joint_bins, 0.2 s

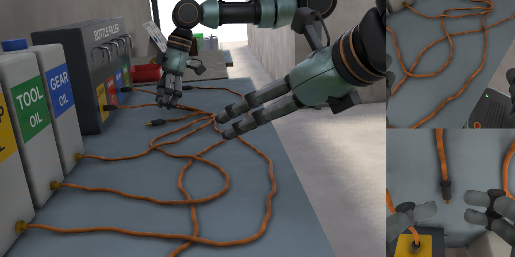R joints -3 5 98 13 -73 -102, 488 -227 46, 37 15 -92, -22 97 7, 27, tips 0 -23 129, 12 21 130, -12 21 131. L joints -34 45 113 99 -45 8, 342 216 142, 37 -77 -53, -90 -44 0, 126, tips 0 75 145, 12 -74 147, -12 -74 147. Torso joints 885. Base. Camera 492 712 301, -8 -94 -32, -99 11 -10

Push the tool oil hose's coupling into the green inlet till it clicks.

130 128 124 129 130 125 54 128 128 128 128 128 128 128 128 128 128 128 128 128 128 128 255 128 128 128 128 128 128 128 128 128 128 128 128 128
